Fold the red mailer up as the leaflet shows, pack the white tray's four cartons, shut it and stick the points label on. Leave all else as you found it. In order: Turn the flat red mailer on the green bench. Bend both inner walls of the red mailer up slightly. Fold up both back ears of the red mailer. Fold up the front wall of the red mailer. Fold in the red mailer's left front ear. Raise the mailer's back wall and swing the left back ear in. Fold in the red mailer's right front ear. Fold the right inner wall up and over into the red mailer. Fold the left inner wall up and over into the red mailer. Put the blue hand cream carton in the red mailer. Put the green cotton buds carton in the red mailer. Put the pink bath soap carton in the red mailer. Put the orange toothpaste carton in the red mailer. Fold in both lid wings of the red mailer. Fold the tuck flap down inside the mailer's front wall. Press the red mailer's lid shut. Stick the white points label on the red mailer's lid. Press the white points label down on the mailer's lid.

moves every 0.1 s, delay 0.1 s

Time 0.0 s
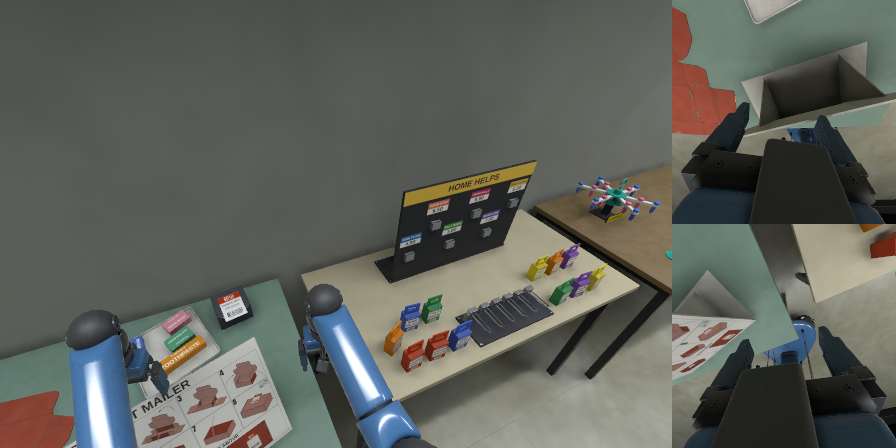C537 R494688363500600500599500517094e530645293 L391681340500600500598500517094e426646273 E490537

hold
E509504
E533515
E567529
E599544
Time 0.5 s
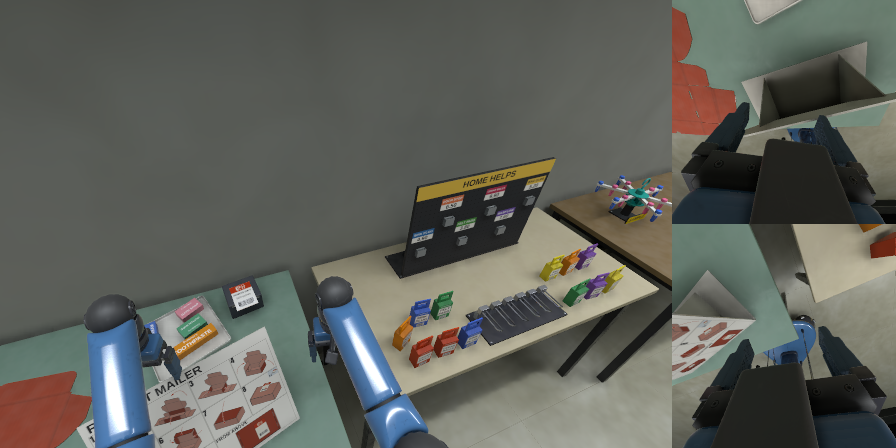C539 R503687363500600500600500510094e535644291 L400680348500600500600500510094e429646278 E495539

E622554
E631558
E625555
E604546
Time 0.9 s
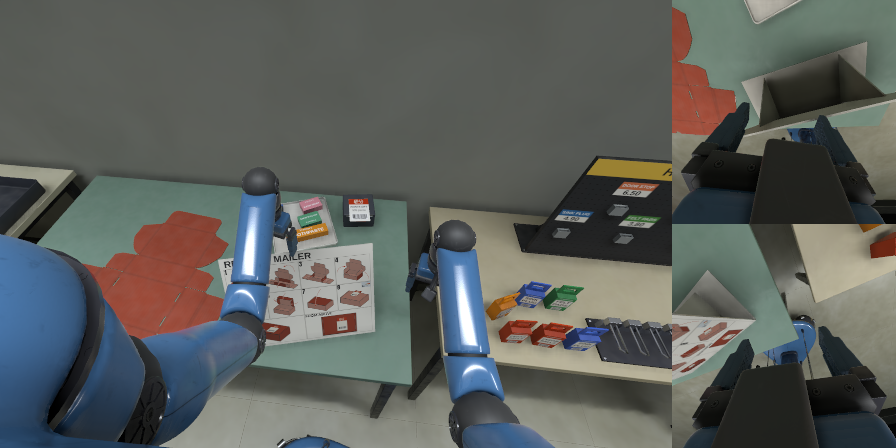C552 R567684348500600500591500459094e559641270 L470677386500600500591500459094e461642311 E524552

E570531
hold
hold
hold
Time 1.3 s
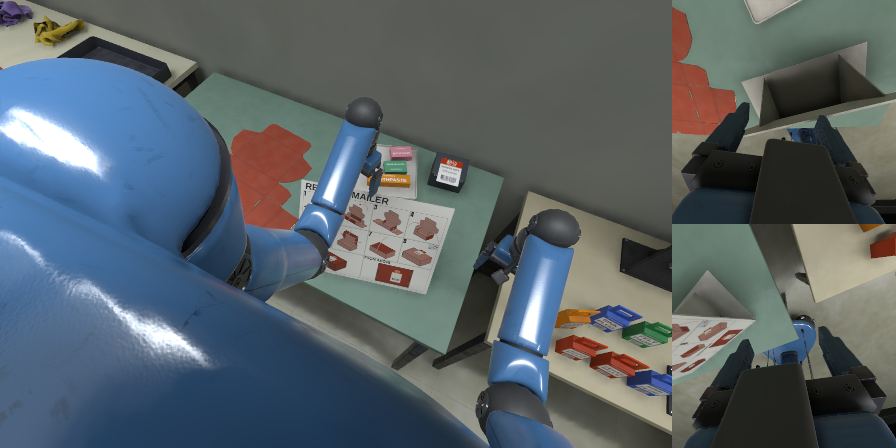C559 R597682325500600500575500434094e566639253 L516675391500600500575500434094e485641321 E541560

hold
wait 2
R500499499 L500499500
R503493497503500498500 L503496500503500498500
R507486495506500497500 L507491500507500497500
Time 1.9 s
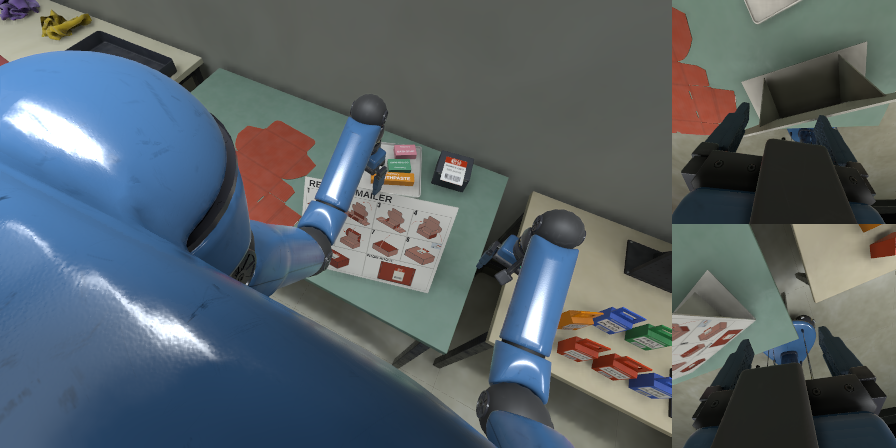C560 R598681324500600501575500433094e567639253 L517675391500600500575500433094e486641322 E542560

R512475490511500494500 L512484499511500494500
R515467487514500492500 L516479500514500492500
R513471488512500494500 L513482499512500493500
R509481492508500496500 L509488499508500496500
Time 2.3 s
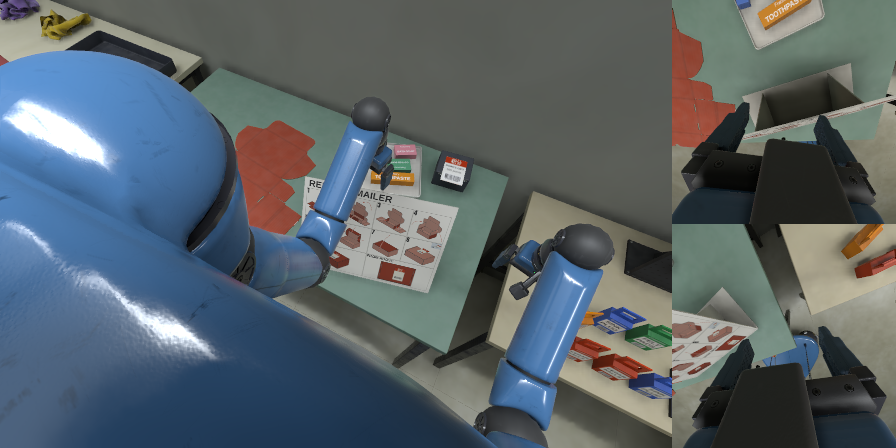C560 R604670320509598518575505434094e565643245 L523668391509598517575505434094e485643317 E542560

R505491497504500498500 L505495501504500498500
R502498500501500499500
hold
hold
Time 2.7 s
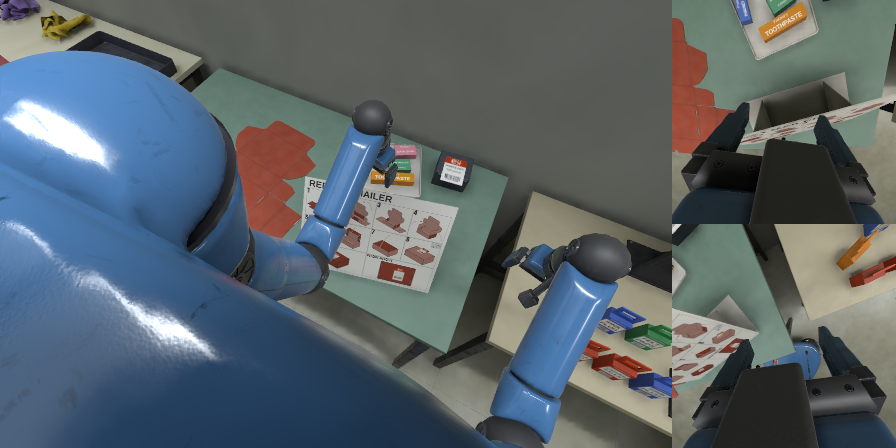C560 R606667319512597523575506434094e564644242 L525666391512597523575506434094e484644314 E542560

hold
B501503502
B504509506
B507516512
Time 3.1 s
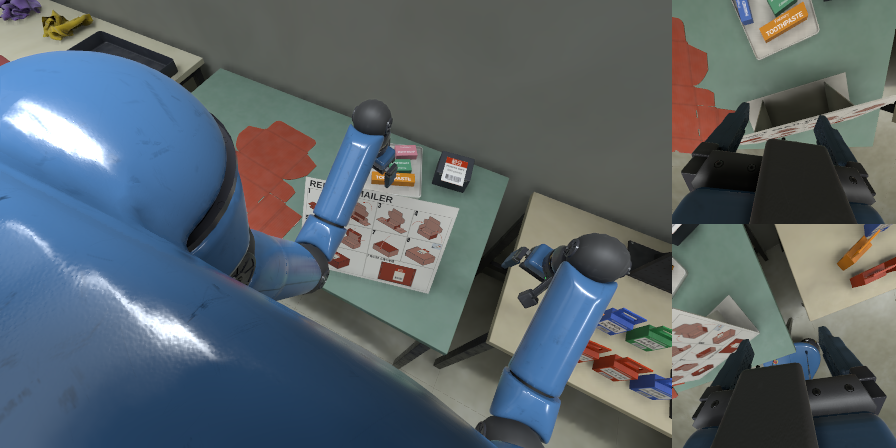C560 R605667319512597523575506434094e564644242 L524665392512597523575506434094e484644315 E542560

B510523516
B513529520
B515535524
B517540529
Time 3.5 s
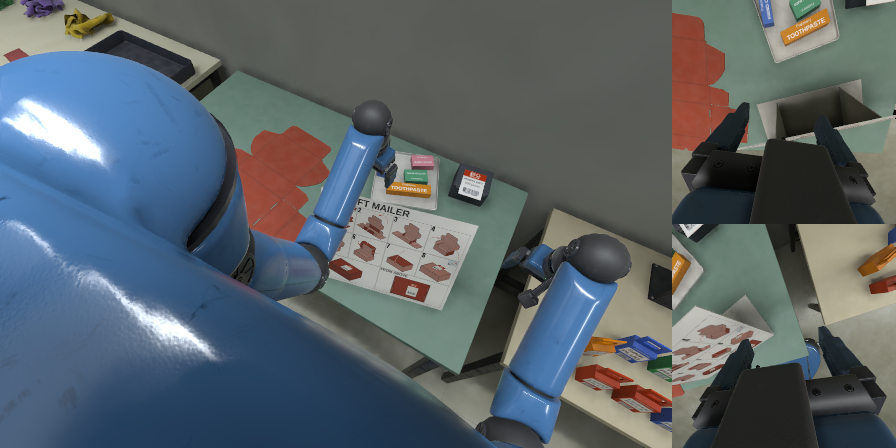C560 R605667319512597523575506434094e565644239 L524666392512597523575506434094e485644313 E542560

B519544532
B521549535
L499499500 B522553538
B523557541
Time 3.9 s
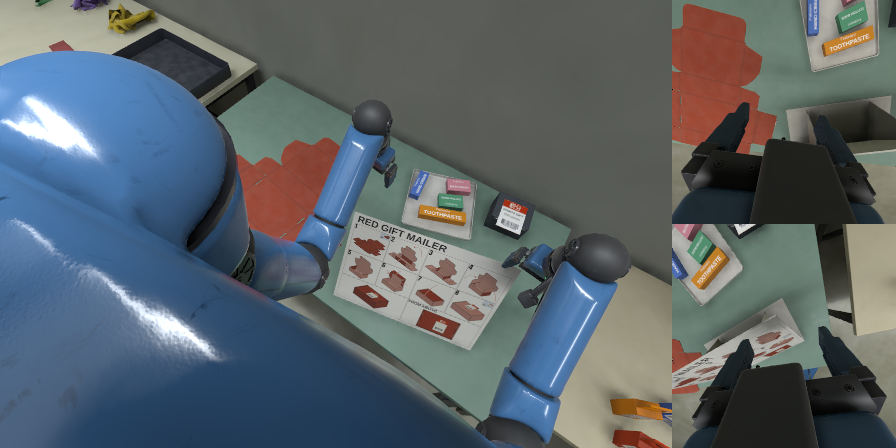C560 R605667319512597523575506434094e565644238 L524665392512597523575506434094e486644312 E542560

L498501502 B525560544
B526563545
R498499501 B526565546
B526566546
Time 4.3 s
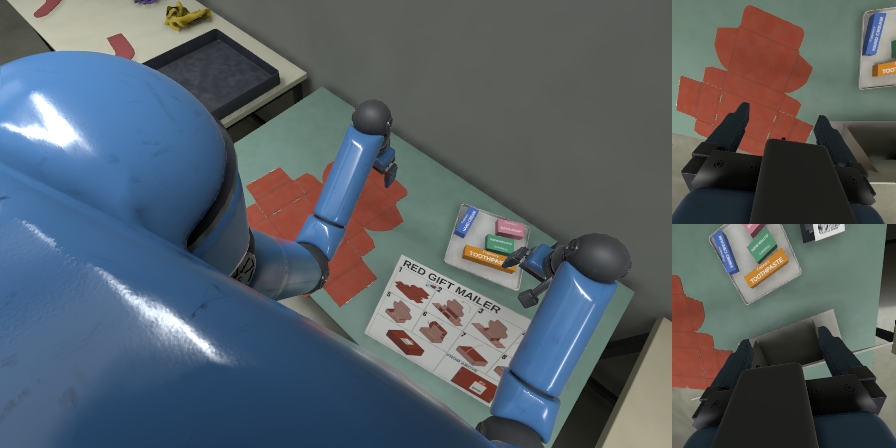C560 R605667319512597523575506434094e566644237 L524666391512597522575506434094e487644311 E542560

B527565547
B527565547
B526565546
B526563545
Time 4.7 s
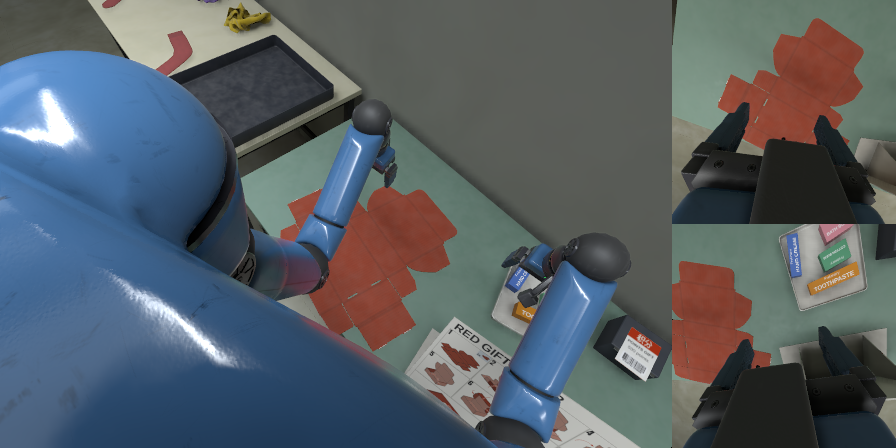C560 R605667319512597523575506434094e566644237 L524666391512597522575506434094e487644311 E542560

B525560543
B524558542
B522555539
B521550536
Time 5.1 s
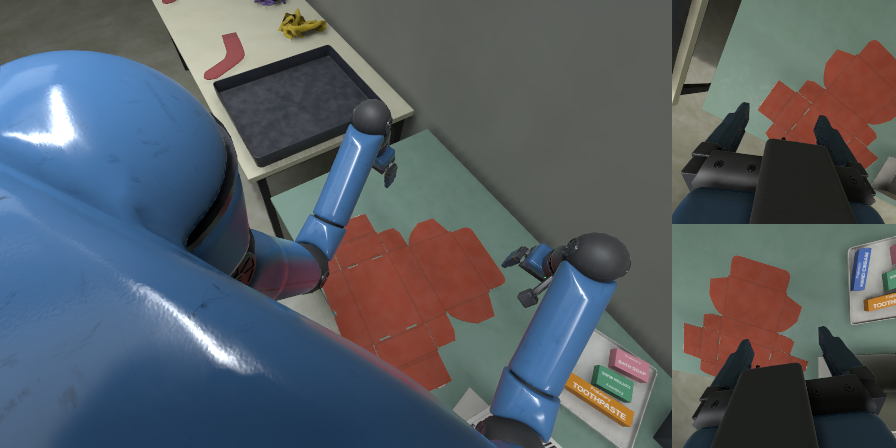C560 R605667318512597522575506434094e566644237 L524666391512597522575506434094e487644311 E542560

B520545532
B518541529
B515535526
B513529522
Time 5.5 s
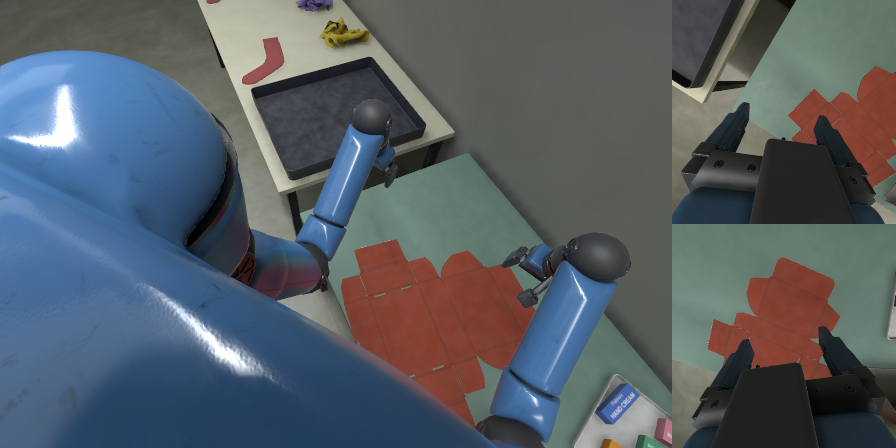C560 R606667318512597522575506434094e566644238 L525666391512597522575506434094e486644312 E542560

B510523517
B508518512
B505511508
hold
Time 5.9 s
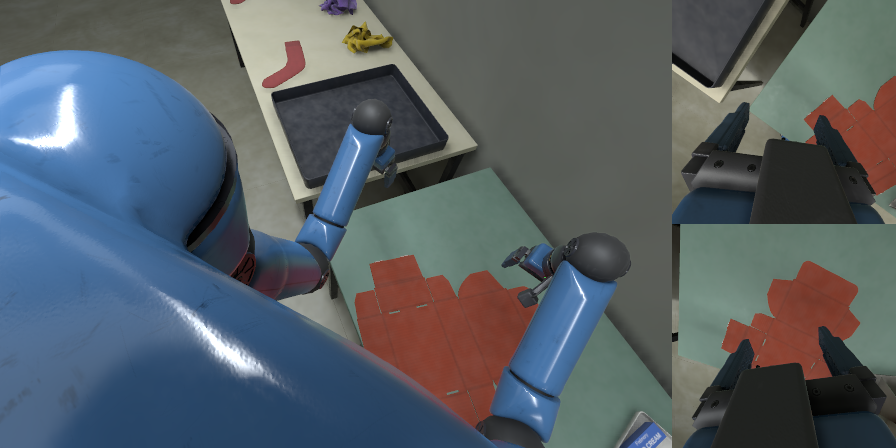C560 R606667318512597522575506434094e565644240 L525666391512597522575506434094e485644313 E542560

hold
hold
hold
hold
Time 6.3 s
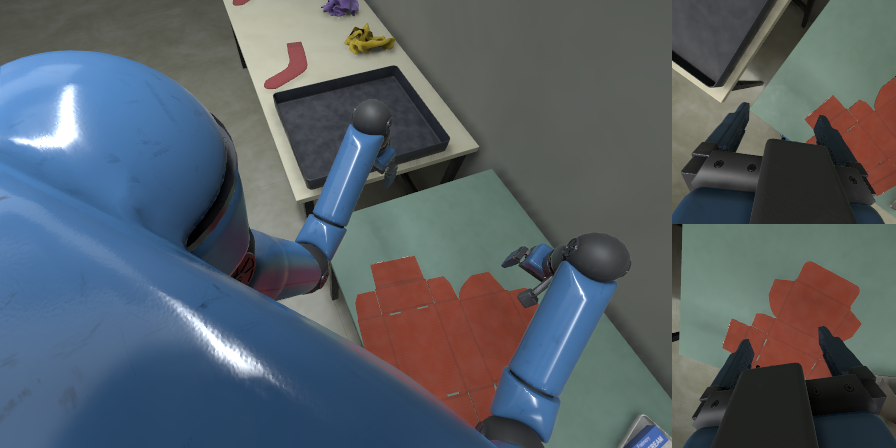C560 R605667319512597523575506434094e564644242 L524665391512597523575506434094e484644315 E542560

hold
hold
R500504500e500504500 L500504500e500504500
R500512499e500512500 L501511499e500512500
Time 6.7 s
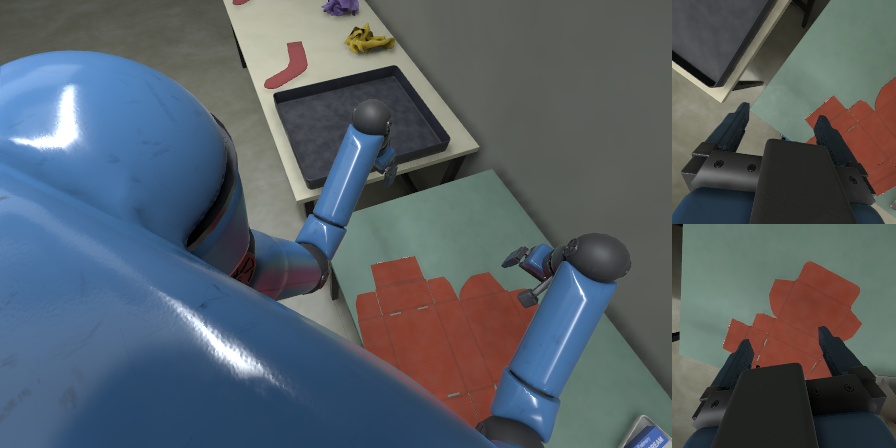C560 R606667319512597523575506434094e565644241 L525666391512597522575506434094e485644314 E542560

R501520498e500519500 L501519498e500519500
R501524499e499522499 L500524499e499522499
R500525501e499522499 L500525500e499522499
R499522501e500521500 L499523501e500521500
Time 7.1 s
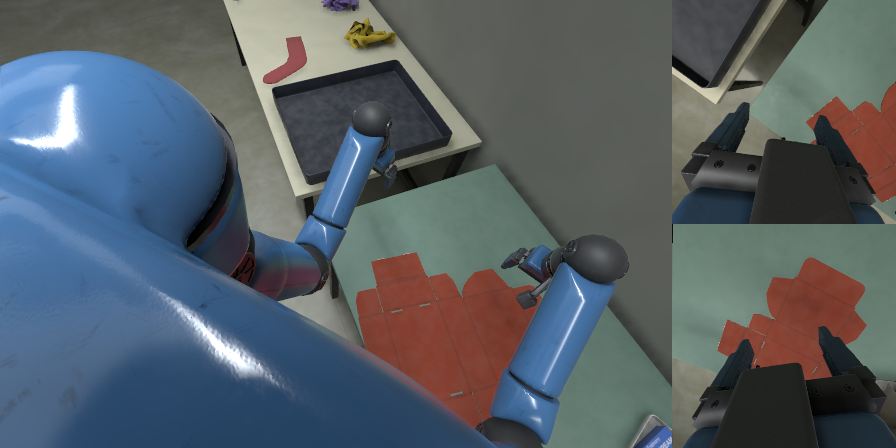C560 R605668319512597523575506434094e564643242 L524667391512597523575506434094e484643314 E542560

R499519500e500521500 L499520501e500520500
R500515500e501519502 L500515500e501519502
R500508500e501513502 L500507499e501513502
hold
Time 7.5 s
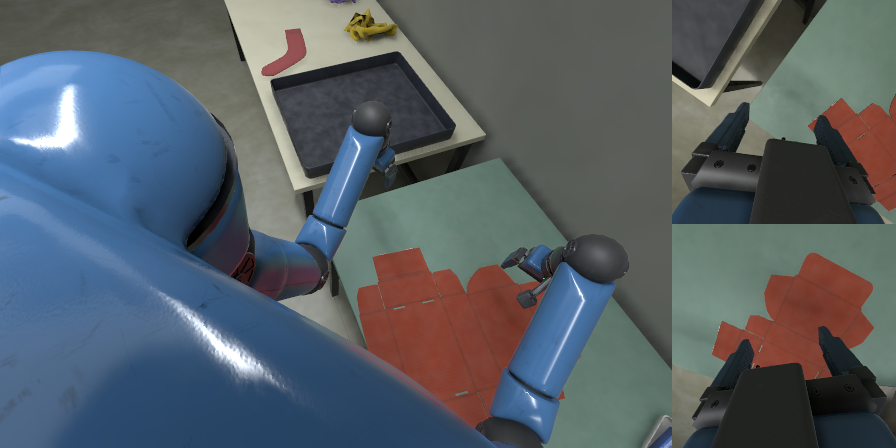C560 R606667319512597523575506434094e564644241 L525666391512597522575506434094e484643314 E542560

L500499500
hold
hold
hold
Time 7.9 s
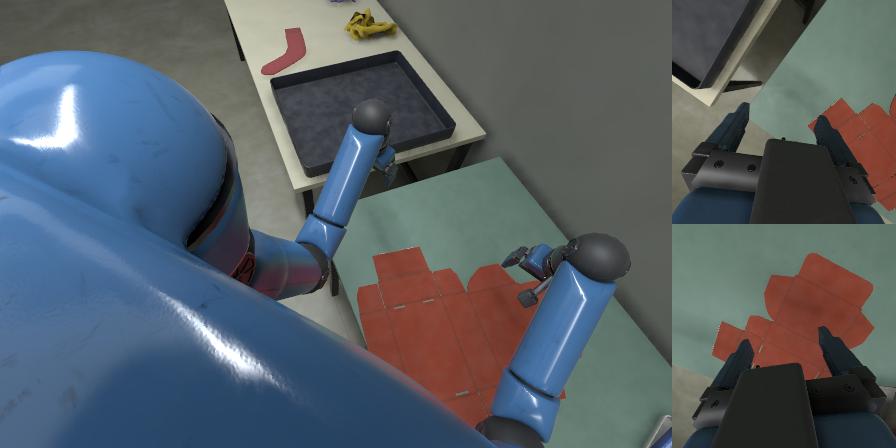C560 R605667319512597523575506434094e564644242 L525665391512597523575506434094e484644314 E542560

E487500
E461501
E428502
E397502
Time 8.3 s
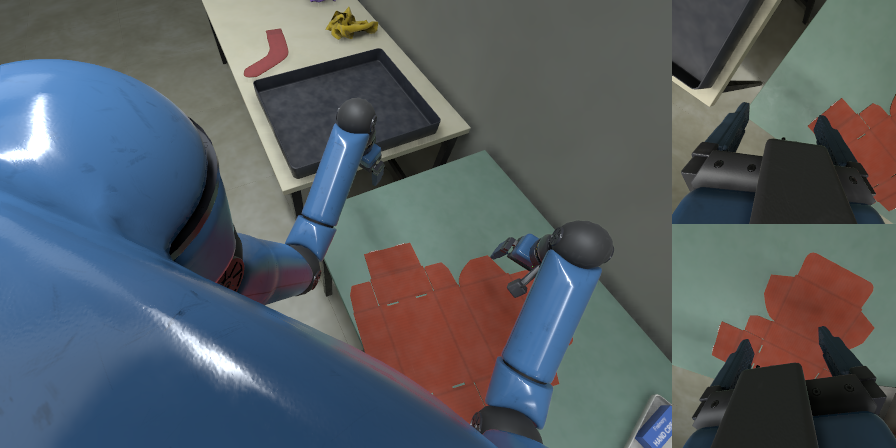C560 R598667328510597524581506441094e564644247 L511666393510597524581506441094e477644313 E537560

E375502
E366502
E373502
E394502
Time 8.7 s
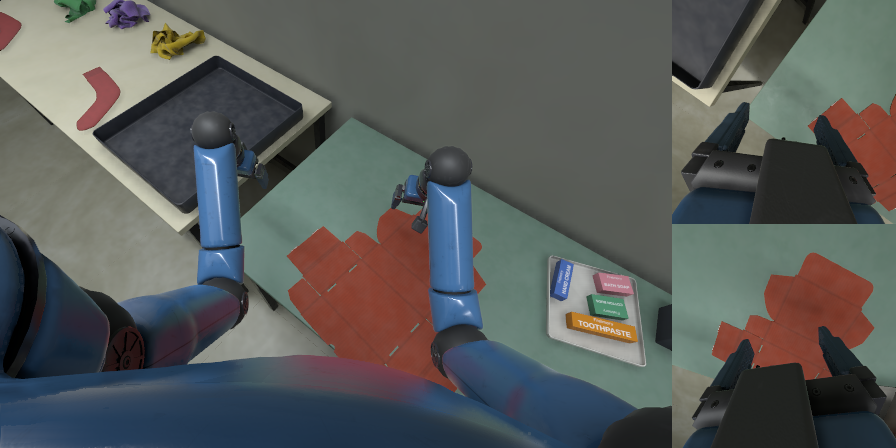C560 R539667365497597526599506490094e551644279 L431665377497597525599506490094e443644291 E506561

E427502
hold
hold
hold
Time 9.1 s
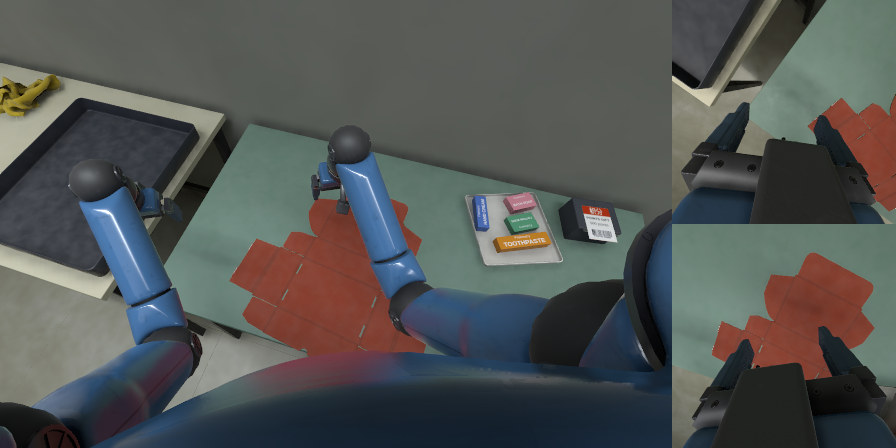C561 R498667371489597523598506521094e536644292 L392665349489597523598506521094e430644271 E489561

hold
hold
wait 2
R503506492499502500500 L508506498500502500500
R506514482498505501460 L519514496499505499460
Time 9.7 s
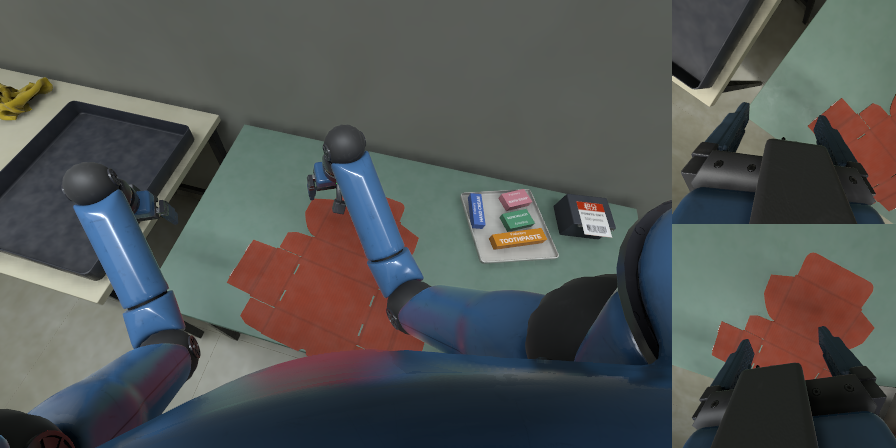C561 R497667371489597523597506522094e536644293 L391666348489597523597506522094e430644270 E488561

R510525468496509501460 L534524493498508499460
R513534457495512501460 L547531490497510499460
R515538452495513502500 L554534487495512498500
R515539451494514502500 L555534486495512497500
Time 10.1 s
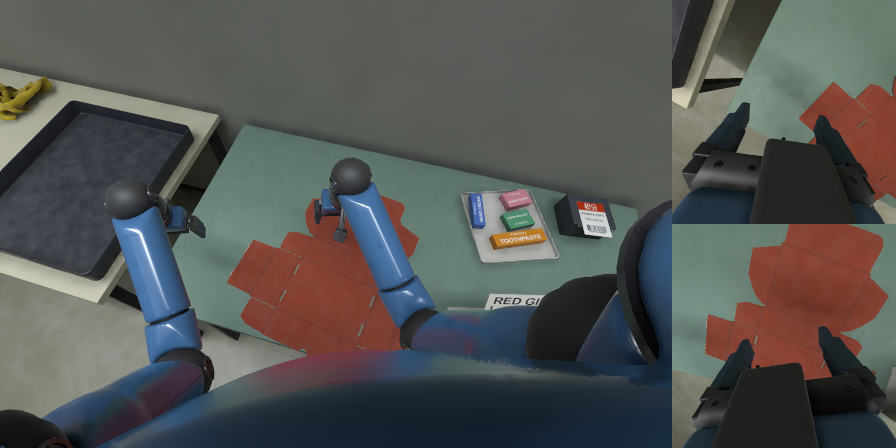C561 R502679356490598519599508506090e541648281 L408677345493598520599505509086e436647263 E488561

R514540451494514501460 L555534487494512496460
R514540452494514501460 L555534487494512496460
R514539452494514502466 L554534487494513497470
R515539452494514502500 L554533486494513497500
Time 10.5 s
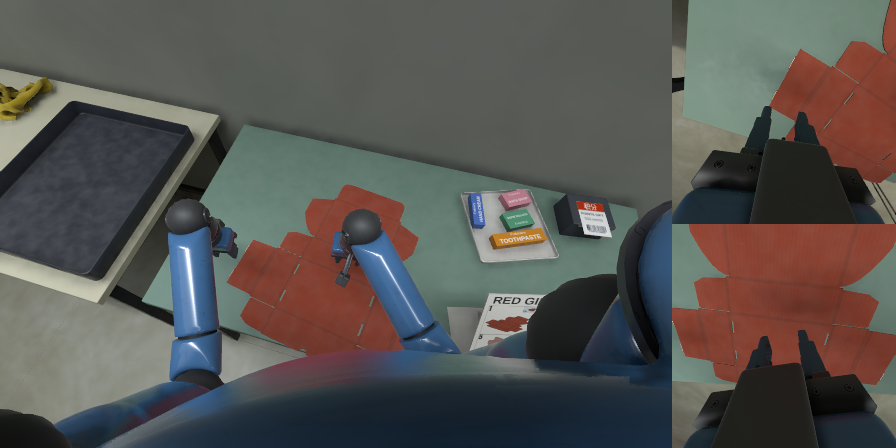C561 R508697334492599512598510484033e551650261 L432692339501599512599501490028e442649255 E488561

R515539452494513502500 L555533486494512496500
R514536455495512502500 L556533486495512496500
R510528465496510501500 L555532486495512497500
R506518478497507500500 L551530487495512497500
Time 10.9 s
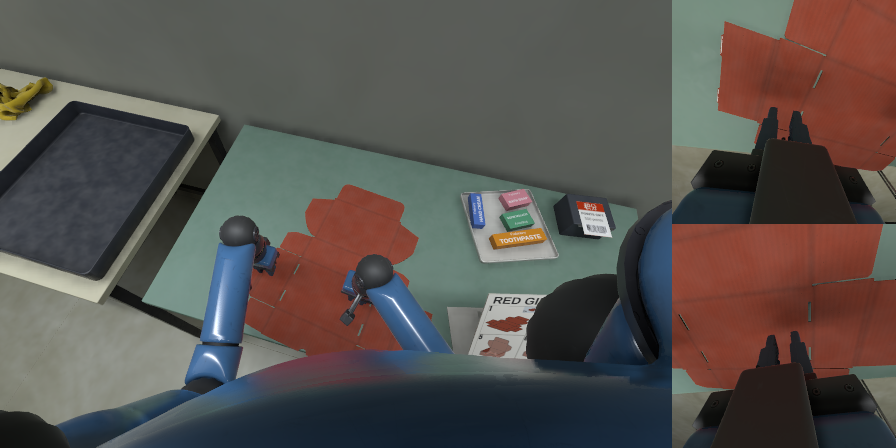C561 R515713314491599506593511464020e561648245 L456707333506600503596495471020e445650252 E488561

R503509490 L540523491496509497500
R501503497 L526515495497506498500
L513507498
R500499500
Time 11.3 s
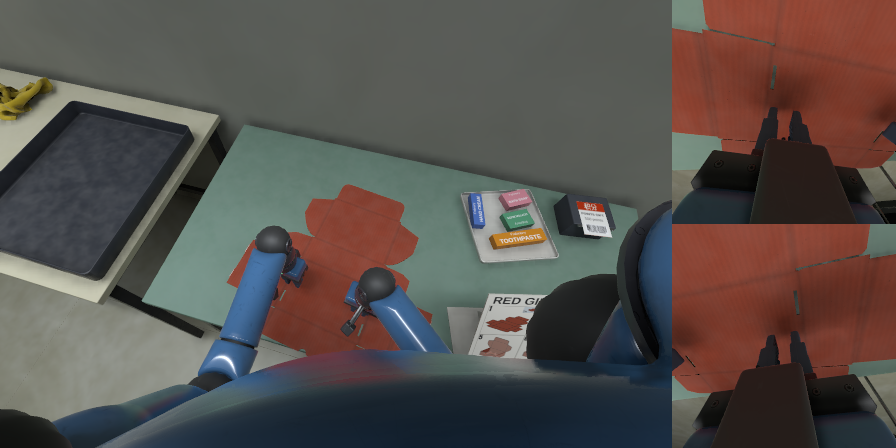C561 R516717310491599504591510460020e564647241 L472716329509600496591490460020e448649254 E488561

L500499500500500499500
hold
hold
hold
hold
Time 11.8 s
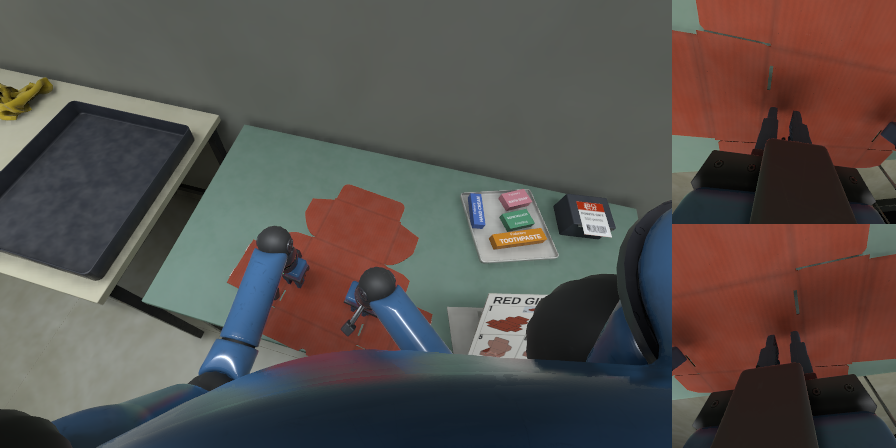C561 R516716310491599504591510460020e564647241 L472716329510599496591490460020e448649254 E488561

R501500500
hold
hold
hold
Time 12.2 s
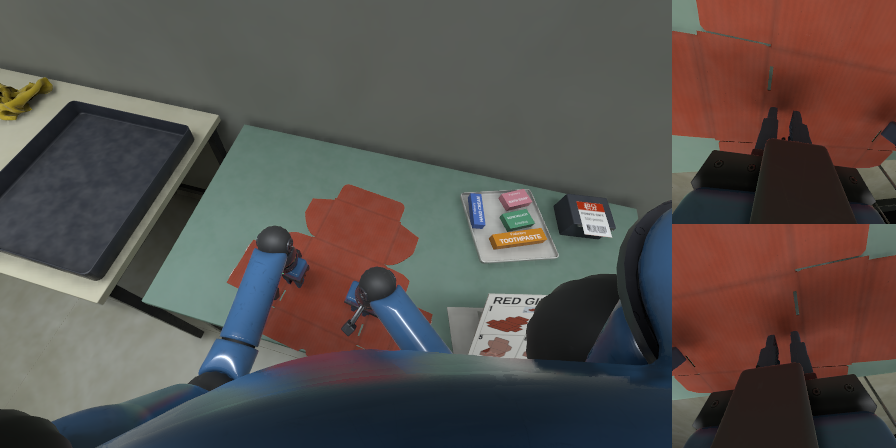C561 R516717310491599504591510460020e564647241 L472716329510599496591490460020e448649254 E488561

R499505500500500501500 L501505500
R499510500 L501511500
R499512501 L500513500
R499512500 L499512500
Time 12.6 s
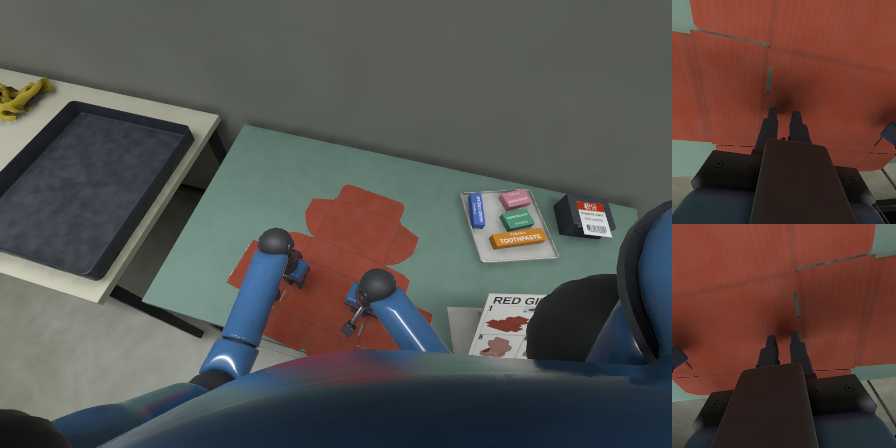C561 R516719310490599504591511460020e564647241 L472719329510599496591490460020e448649255 E488561

R499511499 L499511500
R500509499 L499509500
R500505504500498500500 L498505500500497500500
R498504510500495500500 L495504501500494500500
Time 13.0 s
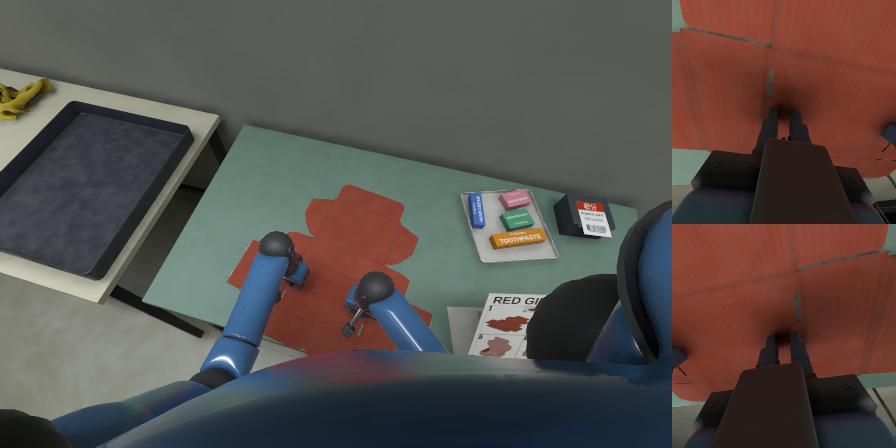C561 R515723311490599504591511461020e563647243 L472723330510599496591490460019e449649256 E488561

R496504518500492500500 L491504503500492500500
R494504524500489501500 L488504505499490500500
R492504531501486501500 L485504507499487500500
R490504536501484500500 L483504507499484500500
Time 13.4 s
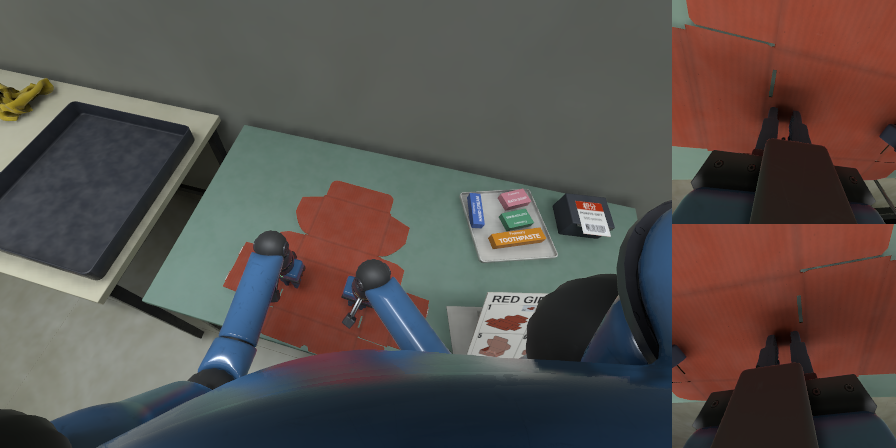C561 R514723318490599502596510473021e559649248 L468723332510599498596490473019e448649257 E488561

R488504540501482500500 L483505508499482500500
R487504542500481501500 L483505508500481500500
R486504541500482501500 L484504508500482500500
R486504538501483501500 L486504507500483499500
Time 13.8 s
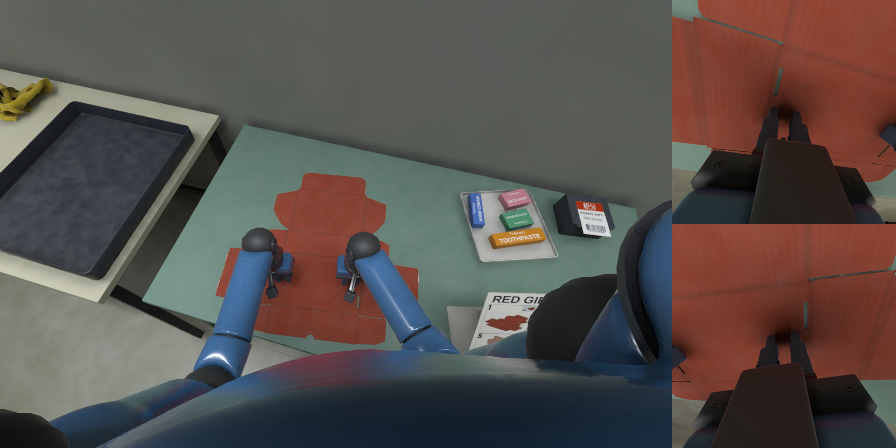C561 R509723334490599500599510498020e551651263 L461723335510599501599490499019e447649258 E488561

R487504532501485501500 L489505507500486499500
R489504526500488501500 L492505506499489500500
R491504521500491501500 L494505505499491500500
R493503516500493501500 L495504504500493500500
